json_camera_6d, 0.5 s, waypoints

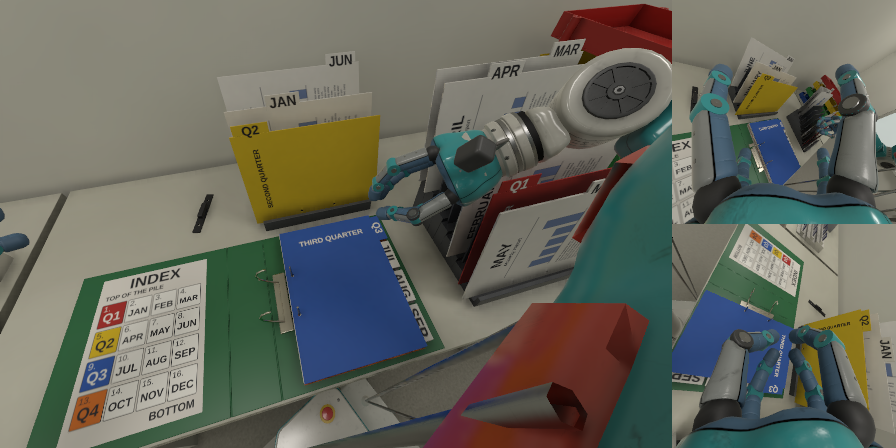R 62 -28 331, -81 37 46, 4 -75 66, 20, tips 0 -16 123, 17 0 123, 0 17 123, -16 0 123. L -310 -35 205, 52 -55 66, 9 -73 -68, 126, tips 0 73 123, 73 0 123, 0 -73 123, -73 0 123. Base. Head -40 52. Camera 1214, 0 -62 -79
{"right": {"position": [0.062, -0.028, 0.331], "rotation": [-0.586, -0.556, -0.589, 0.039, -0.746, 0.665], "gripper": 0.020, "thumb": [0.000, -0.016, 0.123], "index": [0.017, 0.000, 0.123], "middle": [0.000, 0.017, 0.123], "ring": [-0.016, 0.000, 0.123]}, "left": {"position": [-0.310, -0.035, 0.205], "rotation": [-0.850, -0.412, 0.327, 0.092, -0.729, -0.678], "gripper": 0.126, "thumb": [0.000, 0.073, 0.123], "index": [0.073, 0.000, 0.123], "middle": [0.000, -0.073, 0.123], "ring": [-0.073, 0.000, 0.123]}, "base": [0.000, 0.000, 0.000], "head": [-0.698, 0.906]}

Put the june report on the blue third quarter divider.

{"right": {"position": [0.039, -0.209, 0.376], "rotation": [-0.690, -0.067, -0.721, -0.397, -0.798, 0.454], "gripper": 0.019, "thumb": [0.000, -0.016, 0.123], "index": [0.017, 0.000, 0.123], "middle": [0.000, 0.017, 0.123], "ring": [-0.016, 0.000, 0.123]}, "left": {"position": [-0.310, -0.035, 0.205], "rotation": [-0.850, -0.412, 0.328, 0.092, -0.729, -0.678], "gripper": 0.126, "thumb": [0.000, 0.073, 0.123], "index": [0.073, 0.000, 0.123], "middle": [0.000, -0.073, 0.123], "ring": [-0.073, 0.000, 0.123]}, "base": [0.000, 0.000, 0.000], "head": [-0.698, 0.906]}
